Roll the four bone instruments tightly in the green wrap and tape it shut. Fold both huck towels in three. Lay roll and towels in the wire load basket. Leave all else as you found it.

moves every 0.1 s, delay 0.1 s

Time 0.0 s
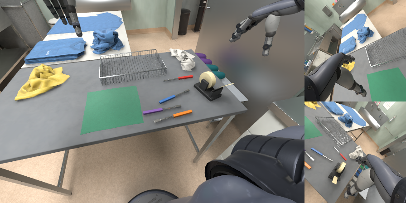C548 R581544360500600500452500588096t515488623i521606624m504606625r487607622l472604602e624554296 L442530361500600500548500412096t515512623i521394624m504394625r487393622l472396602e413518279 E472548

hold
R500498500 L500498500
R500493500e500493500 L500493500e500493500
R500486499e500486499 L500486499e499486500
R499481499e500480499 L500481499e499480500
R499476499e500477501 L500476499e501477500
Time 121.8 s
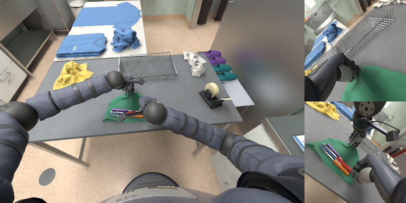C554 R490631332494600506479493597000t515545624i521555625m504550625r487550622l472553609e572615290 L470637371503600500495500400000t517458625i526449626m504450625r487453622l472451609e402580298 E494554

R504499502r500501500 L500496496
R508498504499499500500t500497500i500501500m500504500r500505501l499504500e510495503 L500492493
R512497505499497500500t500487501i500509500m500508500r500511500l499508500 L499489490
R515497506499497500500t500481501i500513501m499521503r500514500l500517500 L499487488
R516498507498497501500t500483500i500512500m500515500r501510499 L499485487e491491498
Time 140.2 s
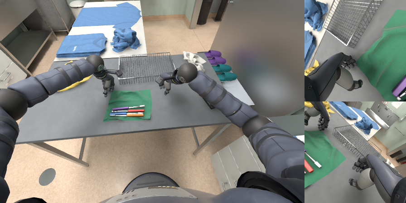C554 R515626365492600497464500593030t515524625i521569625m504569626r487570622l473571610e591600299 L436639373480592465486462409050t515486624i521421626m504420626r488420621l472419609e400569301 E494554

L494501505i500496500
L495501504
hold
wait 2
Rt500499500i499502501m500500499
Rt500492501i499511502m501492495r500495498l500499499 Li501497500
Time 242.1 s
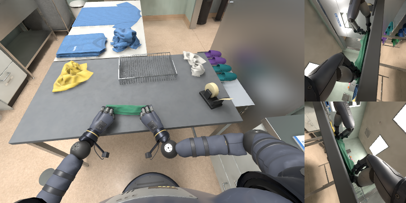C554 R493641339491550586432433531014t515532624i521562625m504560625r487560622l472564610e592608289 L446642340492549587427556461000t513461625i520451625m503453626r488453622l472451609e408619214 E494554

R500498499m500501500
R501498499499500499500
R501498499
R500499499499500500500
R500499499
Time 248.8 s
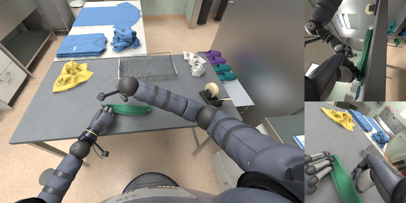C554 R462631353500600500456500590000t521544580i518548625m506544574r490540566l478539560e549600309 L446638340492546589427558463000t513461625i520451625m503453626r488453622l472451609e411620213 E494554

R487506505
R492504503
hold
R500500500
hold
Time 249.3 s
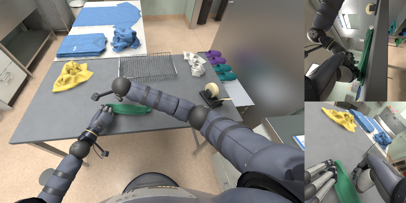C554 R457633355500600500456500590000t521544580i518548625m506544574r490540566l478539560e545600309 L446638340492546589427558464000t513461625i520451625m503453626r488453622l472451609e410620213 E494554

hold
R499501499
R498502499
R497502498
R496502497
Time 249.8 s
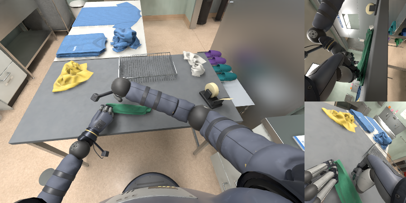C554 R457634354500600500456500590000t521544580i518548625m506544574r490540566l478539560e544600309 L446638340492546589427558464000t513461625i520451625m503453626r488453622l472451609e410620213 E494554

R496503497
R496503497
R497503497
R497503496
R498502495
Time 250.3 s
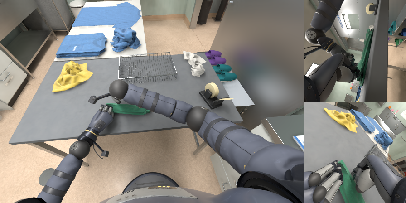C554 R454636353500600500456500590000t521544580i518548625m506544574r490540566l478539560e542601308 L446638340492546589427558464000t513461625i520451625m503453626r488453622l472451609e410620213 E494554

R498501495
R499500495
R500500494
R501500494e503499501
R501500494
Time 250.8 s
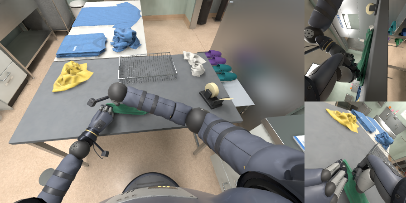C554 R454636350500600500456500590000t521544580i518548625m506544574r490540566l478539560e543601307 L446638340492546589427558464000t513461625i520451625m503453626r488453622l472451609e410620213 E494554

R502500495
R502501495
R502500495
R502500494
R502500494
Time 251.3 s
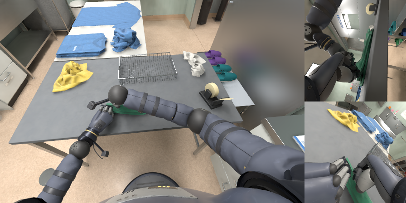C554 R455636347500600500456500590000t521544580i518548625m506544574r490540566l478539560e544602307 L446638340492546589427558464000t513461625i520451625m503453626r488453622l472451609e411620213 E494554

R503500495
R503500495
R503501495
R503501495
R504500496
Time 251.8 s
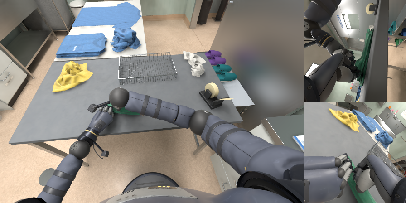C554 R457637344500600500456500590000t521544580i518548625m506544574r490540566l478539560e546604306 L446638340492546589427558464000t513461625i520451625m503453626r488453622l472451609e410620213 E494554

R504500496
R503500497
R502500498
hold
hold
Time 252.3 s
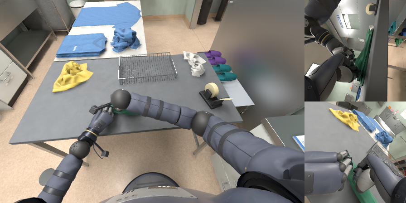C554 R458636343500600500456500590000t521544580i518548625m506544574r490540566l478539560e547604305 L446638340492546589427558464000t513461625i520451625m503453626r488453622l472451609e410620213 E494554

hold
L500500499t503481493i500506497m501502498r500497500l500498501
Lt502494497i501495500m501494499r500492500l499493501
L500501498499500500500t502505499i500494499m500486501r500488500l500488501
L499501498t502507499i500492499m501487500r500492499l500491500
L499501498499500500500t502509500i500486500r500492500
L500501498499500500500t500505500i500491500l501496499
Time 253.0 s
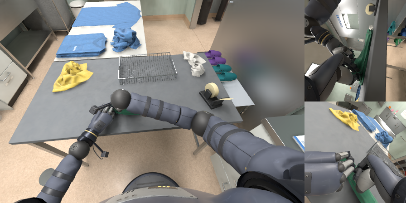C554 R458636343500600500456500590000t521544580i518548625m506544574r490540566l478539560e547604305 L446638339492547588427557463011t515467624i521442625m504439625r488441621l472440610e409619213 E494554

L500501498499500500500t500501501i500496501
L500501498499500500500t500499500i500501500
Lt500499500m500501500l500499500
L500500499
hold
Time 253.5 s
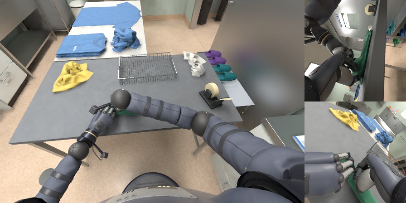C554 R458636343500600500456500590000t521544580i518548625m506544574r490540566l478539560e547604305 L446639338492548587427557462014t515468624i521438626m504438625r488438622l473436609e408619213 E494554

L500500500499500500500
hold
hold
L497499492498500499500
L494496484496500499500
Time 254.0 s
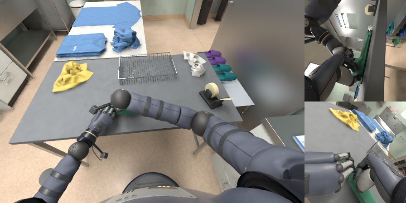C554 R458636343500600500456500590000t521544580i518548625m506544574r490540566l478539560e547604305 L445639337492550586427556461014t515468624i521438626m504439625r488438622l473436609e405617212 E494554

R500500499 L489493481493500499500
L485489482490500499500e443458507
L484488484488500499500e438448517
L484487488488500499500e446446522
L485487492488500499500
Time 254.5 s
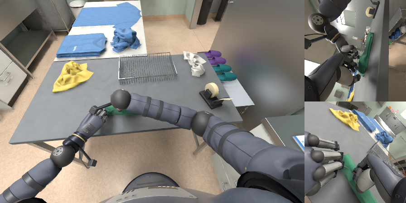C554 R458637343500600500456500590000t521544580i518548625m506544574r490540566l478539560e547604305 L438634328493565576428550451014t515468624i521438626m504439625r488438622l473436609e379595217 E494554

L486486496487500499500
L487486500487500499500
L488486503487500499500
L490487504488500499500
L491489504490500499500
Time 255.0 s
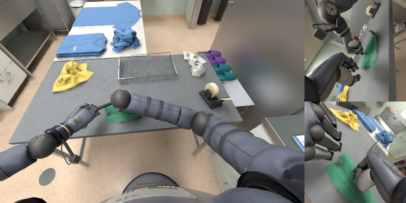C554 R458636342500600500456500590000t521544580i518548625m506544574r490540566l478539560e547604305 L431627327494581559429538441014t515468624i521438626m504439625r488438622l473436609e364569230 E494554

L494491502492500499500
L495493501494500499500
hold
L499499501
hold
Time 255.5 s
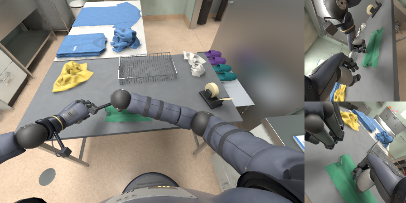C554 R458636343500600500456500590000t521544580i518548625m506544574r490540566l478539560e547604305 L429625328495586551430534437014t515468624i521438626m504439625r488438622l473436609e363563233 E494554

hold
hold
R501501498
R501502497
R502503496
R502503495
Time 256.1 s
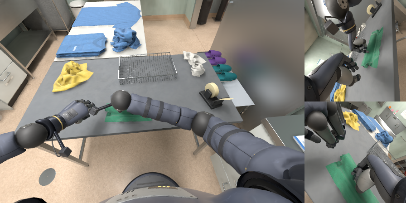C554 R458637341500600500456500590000t521544580i518548625m506544574r490540566l478539560e548605305 L429624328496586552430534437014t515468624i521438626m504439625r488438622l473436609e363563233 E494554

R502503495
R501502495
R501502495
R502503495
R502503495
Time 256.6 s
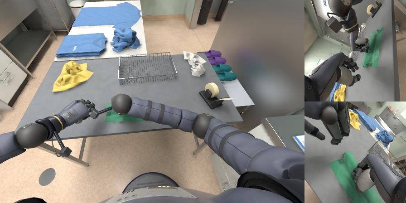C554 R459639339500600500456500590000t521544580i518548625m506544574r490540566l478539560e549606303 L429624328496586552430534437014t515468624i521438626m504439625r488438622l473436609e363563233 E494554

R502503495
R502503496
R502503496
R501502495
R501502495
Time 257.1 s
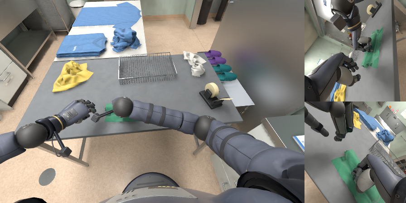C554 R460640336500600500456500590000t521544580i518548625m506544574r490540566l478539560e550608302 L429624328496586552430534437014t515468624i521438626m504439625r488438622l473436609e363563233 E494554

R502502494
R502502494
R502501495
R502501495
R501501494
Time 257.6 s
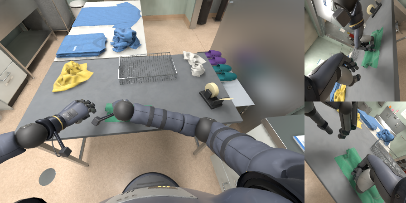C554 R461641333500600500456500590000t521544580i518548625m506544574r490540566l478539560e551609301 L429624328496586552430534437014t515468624i521438626m504439625r488438622l473436609e363563233 E494554

R501500495
R502500496
R502500497
R501500498
hold
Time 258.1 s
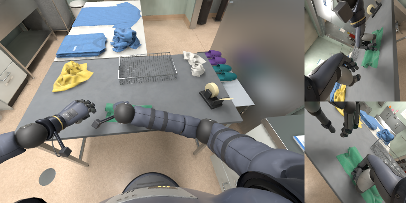C554 R461641331500600500456500590000t521544580i518548625m506544574r490540566l478539560e552610300 L429624328496586552430534437014t515468624i521438626m504439625r488438622l473436609e363563233 E494554

hold
R500498500500501500500
R503489502500504500500e499495505
R506479506500507500500
R511476512501511502500
R513479516502515503500
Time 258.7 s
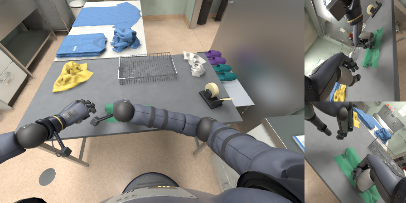C554 R463635333499600501463499593000t521544580i518548625m506544574r490540566l478539560e551608302 L429625328496586552430534437014t515468624i521438626m504439625r488438622l473436609e363563233 E494554

R515484519503516504500
R515487519504516505500
R514489518504516505500
R512491516503514504500
R509493513503511503500
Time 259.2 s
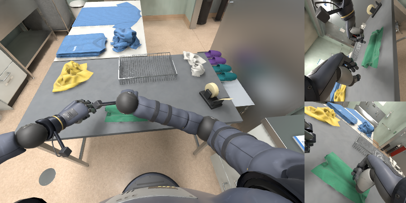C554 R470627343492599508492492599000t521544580i518548625m506544574r490540566l478539560e552608302 L429625328496586552430534437014t515468624i521438626m504439625r488438622l473436609e363563233 E494554

R507495509502508502500
R504497505
hold
hold
hold
